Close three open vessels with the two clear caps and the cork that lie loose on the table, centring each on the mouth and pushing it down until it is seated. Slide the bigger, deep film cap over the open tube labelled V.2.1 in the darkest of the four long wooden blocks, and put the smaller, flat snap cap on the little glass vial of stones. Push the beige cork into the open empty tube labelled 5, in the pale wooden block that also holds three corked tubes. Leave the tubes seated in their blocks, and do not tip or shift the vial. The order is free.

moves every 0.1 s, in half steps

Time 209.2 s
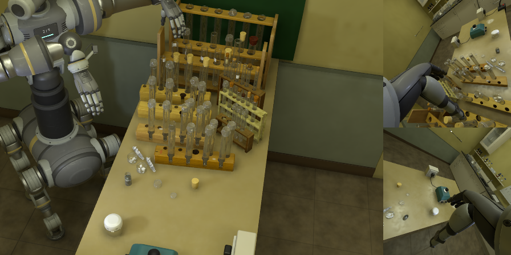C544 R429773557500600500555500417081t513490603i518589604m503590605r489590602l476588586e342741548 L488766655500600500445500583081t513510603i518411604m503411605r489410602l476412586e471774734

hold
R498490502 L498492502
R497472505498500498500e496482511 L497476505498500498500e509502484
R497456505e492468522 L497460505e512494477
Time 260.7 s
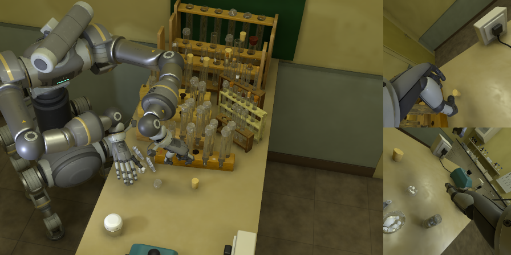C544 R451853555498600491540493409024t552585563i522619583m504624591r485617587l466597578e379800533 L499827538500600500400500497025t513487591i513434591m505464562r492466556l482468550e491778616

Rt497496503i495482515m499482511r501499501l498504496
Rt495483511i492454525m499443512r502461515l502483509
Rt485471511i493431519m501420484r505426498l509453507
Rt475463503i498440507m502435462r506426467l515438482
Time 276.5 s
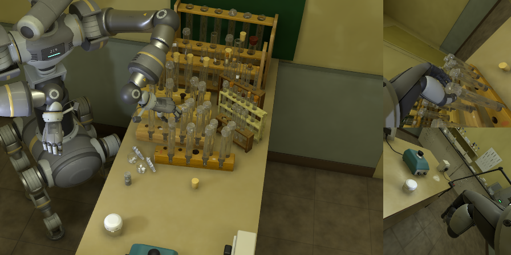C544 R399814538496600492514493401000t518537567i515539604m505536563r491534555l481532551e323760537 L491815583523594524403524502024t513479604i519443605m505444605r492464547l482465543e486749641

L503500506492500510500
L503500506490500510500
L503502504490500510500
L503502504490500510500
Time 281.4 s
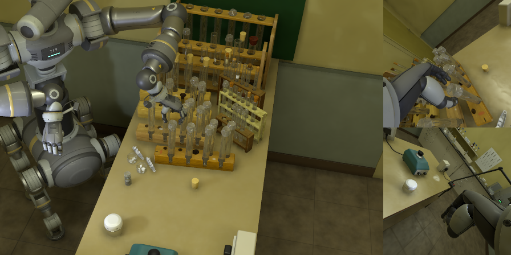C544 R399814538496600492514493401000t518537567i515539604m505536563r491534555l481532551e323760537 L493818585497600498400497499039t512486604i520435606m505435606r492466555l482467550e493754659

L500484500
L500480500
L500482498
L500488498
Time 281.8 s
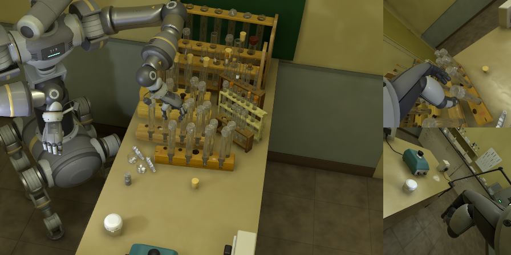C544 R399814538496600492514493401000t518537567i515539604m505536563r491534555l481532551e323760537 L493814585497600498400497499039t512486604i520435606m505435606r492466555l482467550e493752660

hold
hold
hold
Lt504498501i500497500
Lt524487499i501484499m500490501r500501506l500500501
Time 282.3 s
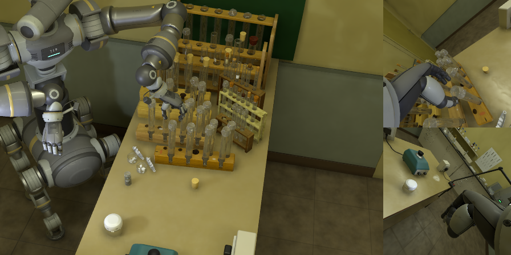C544 R399814538496600492514493401000t518537567i515539604m505536563r491534555l481532551e323760537 L493814584497600498400497499039t515486605i520433606m505435606r492466555l482467550e493752660

Lt541468489i502467493m500470500r499494527l499500514
Lt541452474i502453479m499451491r495461545l494482534
Lt519444463i501465481m498450481r495423528l485445530
Lt495454466i500481486m499467481r495423502l485432507
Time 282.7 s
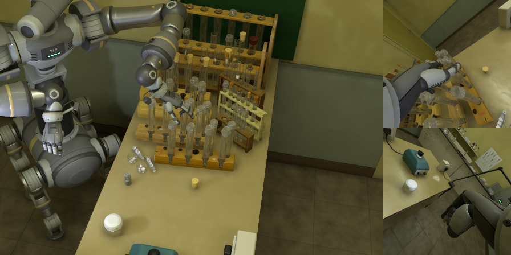C544 R399814538496600492514493401000t518537567i515539604m505536563r491534555l481532551e323760537 L493814584497600498400497499036t562432576i522386588m504380595r488413601l473434589e493752660

Lt487473480i500492493l487449489
Lt493491493i499499500m500497496r499486492
Lt498504504i495518514m499517512r500503503l498497496
Lt495517510i492546524m499557516r502537514l502518511
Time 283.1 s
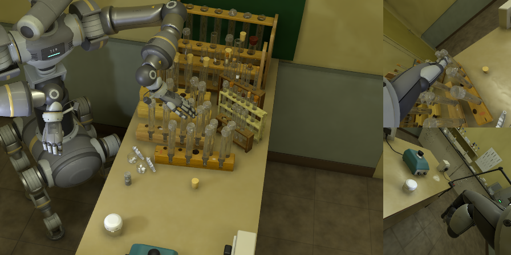C544 R399814538496600492514493401000t518537567i515539604m505536563r491534555l481532551e323760537 L493814584497600498400497499018t550418566i519392594m503383596r486388591l465400575e493752660

Lt485529510i494566518m501583490r504572496l510552509
Lt475537502i497558506m502569465r505572466l515564483
Lt476530494m504534463r505543455l513548467
Lt484520495l508518470
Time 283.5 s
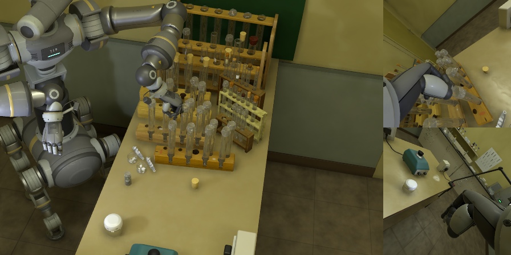C544 R399814538496600492514493401000t518537567i515539604m505536563r491534555l481532551e323760537 L493814584497600498400497499000t525455571i514456606m505463569r492466562l480467560e493752660

Li501505498m500502494
Li500502499m500500495r500500497l501500495
L500502500t499501499i500501500l500500496
L500508500t498502499i500501500
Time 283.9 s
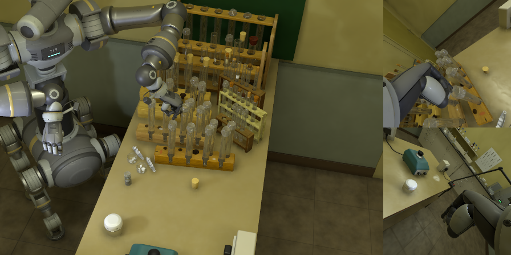C544 R399814538496600492514493401000t518537567i515539604m505536563r491534555l481532551e323760537 L493814584497600498400497499000t520461568i514458605m505463563r492467556l481468551e493752660

L500512500t498502499
L500514500
L500514500
L498514500
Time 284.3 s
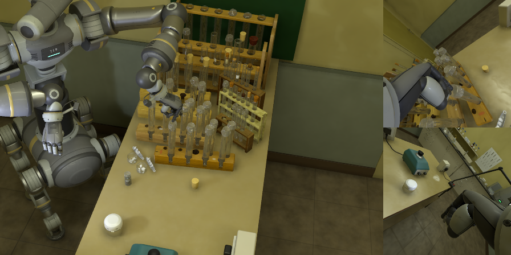C544 R399814538496600492514493401000t518537567i515539604m505536563r491534555l481532551e323760537 L493817584497600498400497499000t518463568i514460605m505463562r492467556l481468550e493754659

L500514500
L500516500
L500518500
L500520500
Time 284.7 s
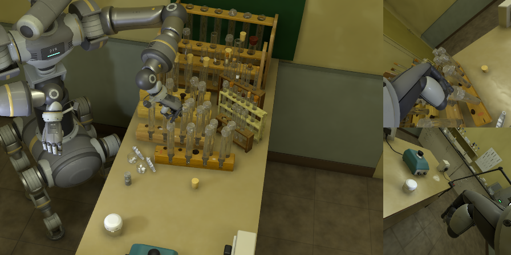C544 R398814538496600492513493401000t518537567i515539604m505536563r491534555l481532551e323760537 L493818584498600497400498499000t518463568i516466602m505463562r492467556l481468550e493754659

L500520502i499495502
L500522502
hold
Li498489504
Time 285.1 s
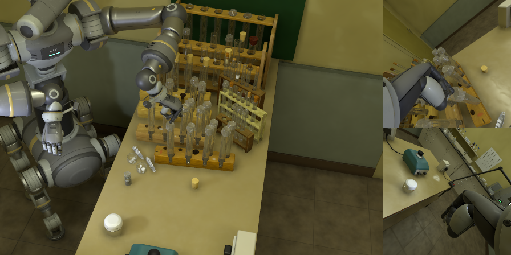C544 R398814538496600492513493401000t518537567i515539604m505536563r491534555l481532551e323760537 L493818584498600497400498499000t518464568i516469601m505463562r492467556l481468550e493755659

Li498488505
L499520504i498486505
Li497484506
Li497484506
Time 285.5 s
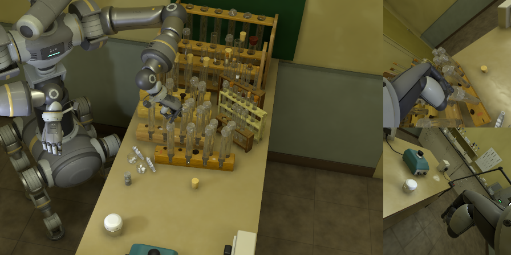C544 R398814538496600492514493401000t518537567i515539604m505536563r491534555l481532551e323760537 L492818584498600496400498499000t518464568i515465603m505463562r492467556l481468550e493755659

Li497482505
hold
L502496500i497482505
L500486502i497483504
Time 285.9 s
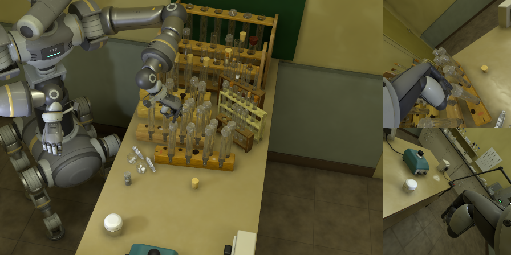C544 R399815538496600492514493401000t518537567i515539604m505536563r491534555l481532551e323760537 L493817584497600498400497499000t518463568i513453606m505463562r492467556l481468550e493754659

L500472502502500500500
L498454502i501504499
L498460500i501507498
Li501508498
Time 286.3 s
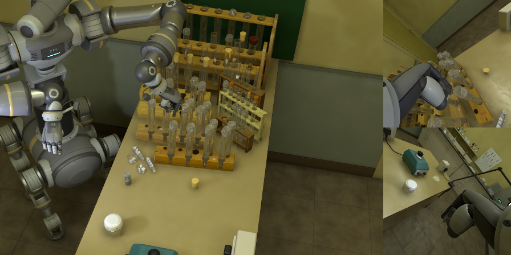C544 R398814538496600492513493401000t518537567i515539604m505536563r491534555l481532551e323759537 L492810584498600498400498499000t518463568i514457605m505463562r492467556l481468550e493752660

L502500498i501504499
hold
hold
Lt500500502i499497501
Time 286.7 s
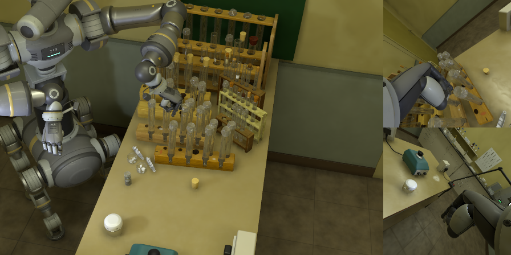C544 R399814538496600492513493401000t518537567i515539604m505536563r491534555l481532551e323759537 L492810584498600498400498499000t518463568i515459605m505463562r492467556l481468550e493752660

Lt499502515i499486503m499499510
Lt497516532i501471503m499488529
Lt496535534i502460500m499469540l501499500
Lt496544520i504464497m501452531
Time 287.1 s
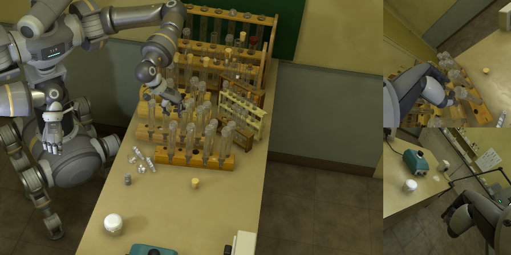C544 R399814538496600492514493401000t518537567i515539604m505536563r491534555l481532551e323759537 L493810584498600498400498499036t515485603i515428608m504445599r492467556l482467550e493752660

Lt498532506i503480497m501463514
Lt499517499i504489497m501475502
Lt499507498m500489499
hold
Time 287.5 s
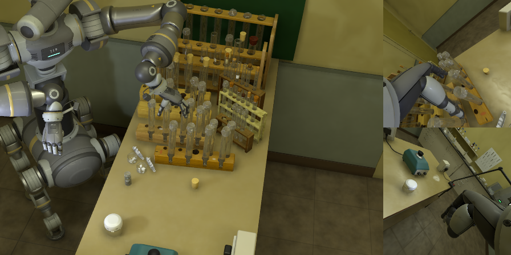C544 R399814538496600492514493401000t518537567i515539604m505536563r491534555l481532551e323759537 L493810584498600498400498499081t513509603i520412605m505412605r492467556l482467550e493752660

Lm500498500
Lt500501500
hold
hold
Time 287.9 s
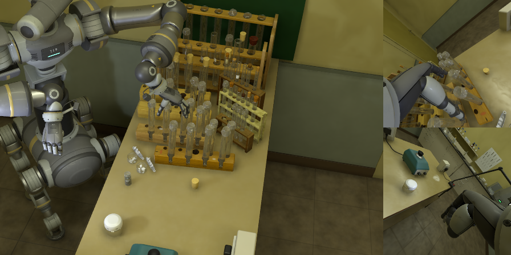C544 R399814538496600492514493401000t518537567i515539604m505536563r491534555l481532551e323760537 L493810584498600498400498499081t513511603i520412605m505410605r492467556l482467550e493752660

hold
L505484493500496500500t500492502i500503501m500503500
L511470484502492498500t500489502i500507501m500507500e490480481
L523478461503484493500t500489501i500510501m500509500e483480452
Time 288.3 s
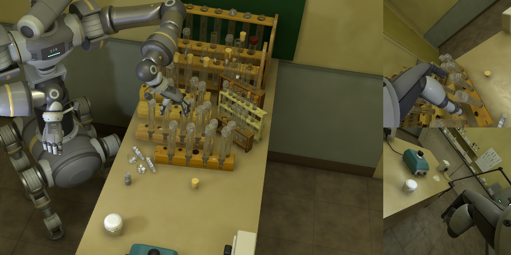C544 R399814538496600492513493401000t518537567i515539604m505536563r491534555l481532551e323759537 L494806582499600499400499495074t513503605i520418606m505415605r492467556l482467550e492750658

L538494440504474491500t500490500i500509500m500510500e477492423
L544508431504470489500t500491500m500511500e473504407
L544518431504470489500t500490500i500505499m500511500
L541534437504470489500t500496500i500507499m500511500
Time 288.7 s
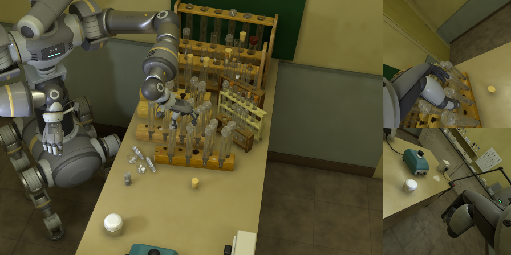C544 R399814538496600492514493401000t518537567i515539604m505536563r491534555l481532551e323760537 L504808567506600503404507473051t513491605i520426606m505428605r492467556l482467550e486750640

L536556444502474489500t500497500i500509500m500505500
L528576456502480491500t500498500i500504500m500504500
L521588470501486496500i500503500e476554446
L514592479499490496500t500501500m500501500e478554457
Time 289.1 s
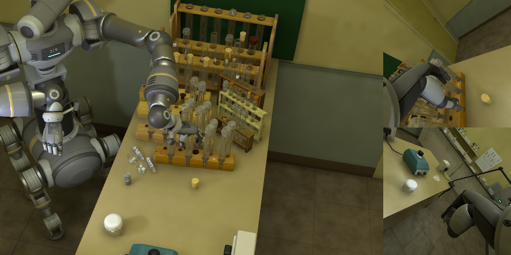C544 R399814538496600492514493401000t518537567i515539604m505536563r491534555l481532551e323760537 L510825559510599506409512459043t513489605i520433606m505434605r492467556l482467550e480761624

L513590481499492496500t500496499i500504499m500503499r500500499
L513592481501492496500t500500499i500501500m500501500r500499500
L513592481501492496500t500498500i500501500m500501500
L509582482499494496500i500499500m500499500
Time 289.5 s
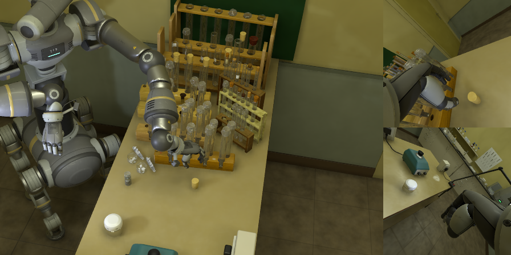C544 R399814538496600492513493401000t518537567i515539604m505536563r491534555l481532551e323760537 L513845555512599508412515454040t513488604i520435605m505435605r492466556l482467550e473776615

L508568486500494498500
L506550491500496498500
L505534493500498498500r500501500
L503516495
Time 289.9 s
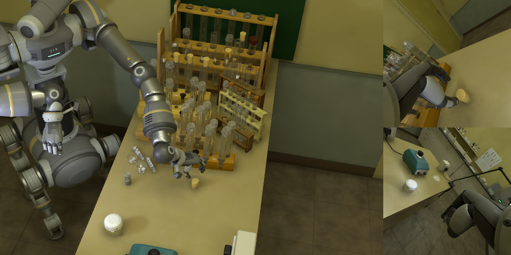C544 R399814538496600492514493401000t518537567i515539604m505536563r491534555l481532551e323759537 L514855553513599508414515452040t513487605i520434605m505434605r492466556l482467550e466787610

L500506500
L500500500
hold
hold
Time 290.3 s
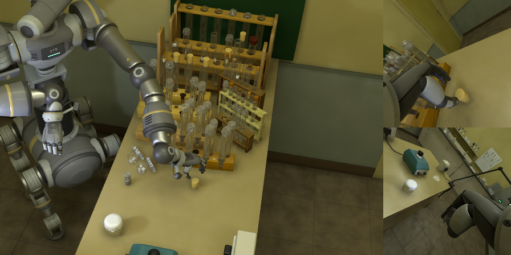C544 R399814538496600492514493401000t518537567i515539604m505536563r491534555l481532551e323759537 L514855553514599508414516452040t513487605i520434605m505434605r492467556l482467550e465788609

L500518500
L502534500
L502542498
L501540496500502500500
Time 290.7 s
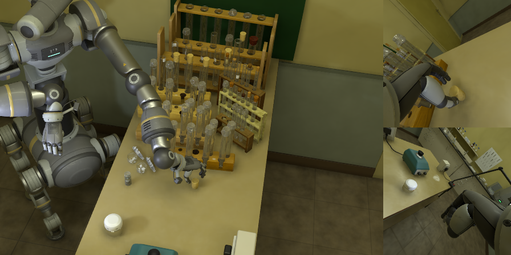C544 R399814538496600492513493401000t518537567i515539604m505536563r491534555l481532551e323760537 L514862552513599508414515452040t513487605i520434605m505434605r492467556l482467550e461793607

L502534498
L500522500e439542479
L498510500e461524489
hold
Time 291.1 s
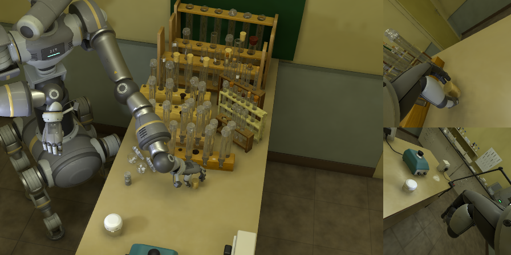C544 R399814538496600492514493401000t518537567i515539604m505536563r491534555l481532551e323759537 L514866552514599508413516452040t513487605i520434605m505434605r492467556l482467550e450801604

L502500502
hold
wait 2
L500500500t500496499i500503500m500503500
Lt500494499i500505500m500505500
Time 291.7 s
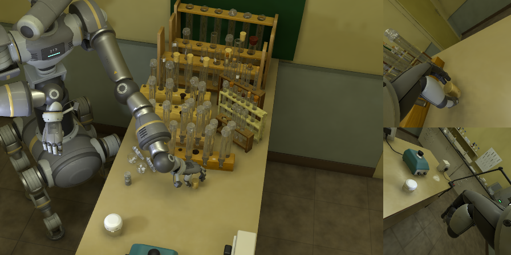C544 R399814538496600492513493401000t518537567i515539604m505536563r491534555l481532551e323759537 L515866552514599508413516452037t513485604i520436605m505436605r492467556l482467550e450802604

Lt500495500
Lt500496500i500504500m500504500
Lt500497500i500504500m500504500
Lt500496500i500504500m500504500
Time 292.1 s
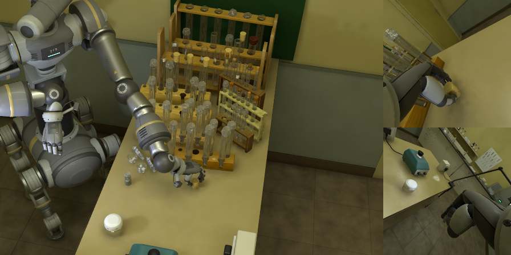C544 R399814538496600492513493401000t518537567i515539604m505536563r491534555l481532551e323760537 L515866552514599508413516452027t513480604i520441605m505441605r492467556l482467550e450801604

Li500504500m500504500
Lt500497500i500504500m500504500
Lt500501500i500504500m500504500
Li500499500m500505500
Lt500494499i500501500m500501500
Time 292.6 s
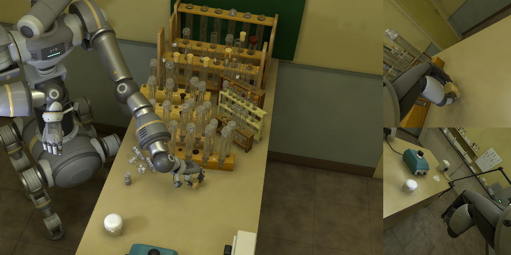C544 R399814538496600492514493401000t518537567i515539604m505536563r491534555l481532551e323759537 L515866552514599508413516452023t513481605i520445605m505446605r492467556l482467550e450801604

Lt501487497i499504499m500502499r500500498l500500498
Lt501487497m500502498
Lt500492498r500500497l501500498
Lt500491498m500505498l501499498
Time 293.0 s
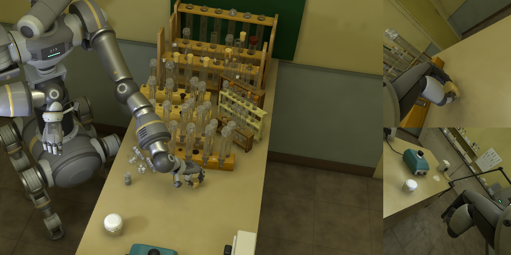C544 R399814538496600492514493401000t518537567i515539604m505536563r491534555l481532551e323760537 L515866552514599508413516452020t513477604i520444605m505445605r492467554l482467548e450801604

Lr500500498
Li500505499r500500498l500500498
Lt501490498r500500498l500500498
hold
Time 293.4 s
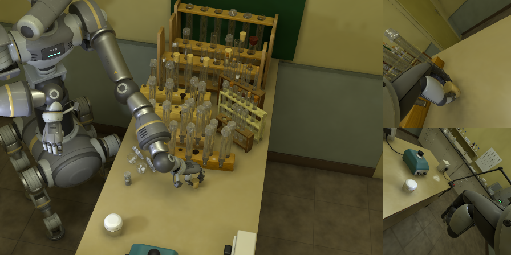C544 R399814538496600492514493401000t518537567i515539604m505536563r491534555l481532551e323759537 L515866552514599508413516452020t513477604i520444605m505445605r492467551l482466546e450801604

L500494498r500500498l500500498e523484506
L500482500e552462517
L502464502e561450521
L500450500i499505498r500499498l500499499e555448520
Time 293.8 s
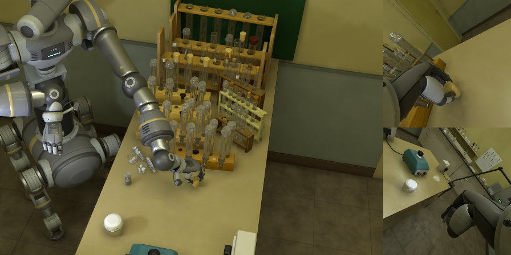C544 R399814538496600492513493401000t518537567i515539604m505536563r491534555l481532551e323759537 L515862552514599508413516452020t513477604i520444605m505445605r492467549l482466544e459795607

L498436500500504500500e555438524
L501422504500508502500e563424533
L501412514500514502500r499499499e565416545
L498412521500522502500
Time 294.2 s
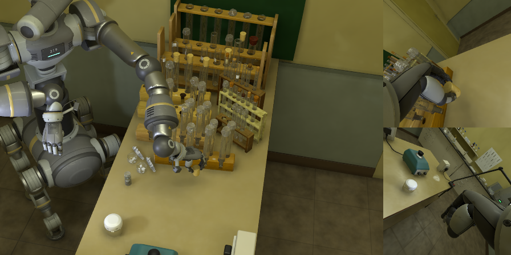C544 R399814538496600492514493401000t518537567i515539604m505536563r491534555l481532551e323760537 L515846553514599507411515458020t513477604i520445605m505445605r492466548l482465543e472779614

L498412523499528504500t501489497i499506499
L496418523499532506500t502487497m500506498r500499500
L497424525499532504500t502486496e541436566
L497426525499532504500t502485496i499508498m500508498e533442565
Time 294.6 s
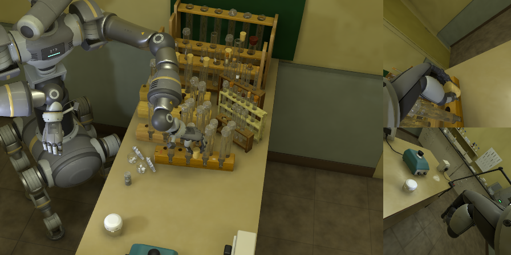C544 R399814538496600492514493401000t518537567i515539604m505536563r491534555l481532551e323760537 L514828559512599503403513479020t513477604i520444605m505445605r491465547l482465543e483763629

L499426527499532504500r500499499e529450566
L499428525499532504500e525456567
L499430525500532502500
L499428525500532502500
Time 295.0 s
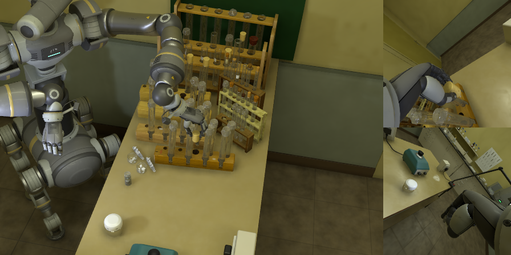C544 R399814538496600492514493401000t518537567i515539604m505536563r491534555l481532551e323760537 L513812564510599499401510503019t514477604i520445605m505446605r492464547l482465543e488754644

L499434525499528504500
L499448518499522504500
L500470510500514502500
L501488504
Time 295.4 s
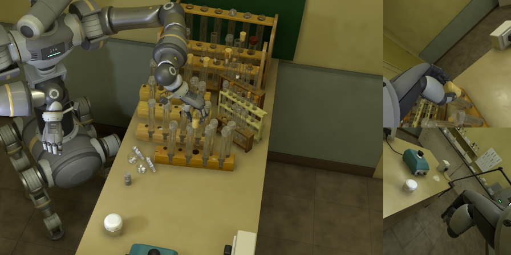C544 R399814538496600492513493401000t518537567i515539604m505536563r491534555l481532551e323759537 L513800568508600497402509520019t514477604i520445605m505446605r492464547l482465543e491750654

hold
hold
hold
R500496500 L500504498e498496498
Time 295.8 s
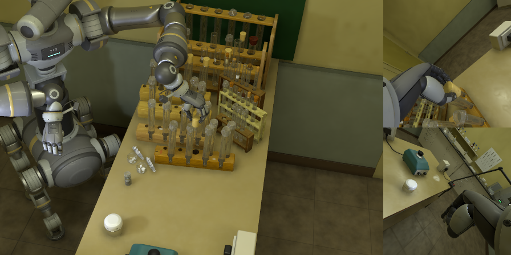C544 R399814538496600492514493401000t518537567i515539604m505536563r491534555l481532551e323760537 L513800568508600497402508520019t514477604i520445605m505446605r492464547l482465543e491750654

R500490500e496504503 Le493490497
R498480502e495502507 L500502500e489486498
R498474502e492494514 Le487484496
R498468502498500498500e491484518 L500504500e483482495
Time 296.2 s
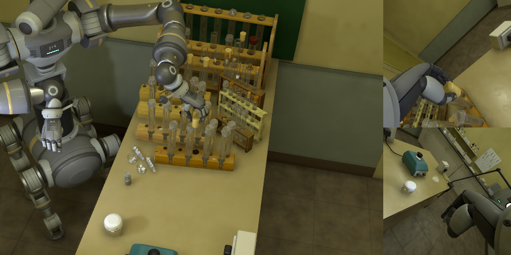C544 R399810538496600492513493401000t518537567i515539604m505536563r491534555l481532551e322759539 L513800568508600497402509520019t514477604i520445605m505446605r492464547l482465543e489747654

R498466500e492478522 Le481480495
R500464500e492474524 Le479480494
R502464500e495470525 Le477478494
R500464500e495468525 Le477478494
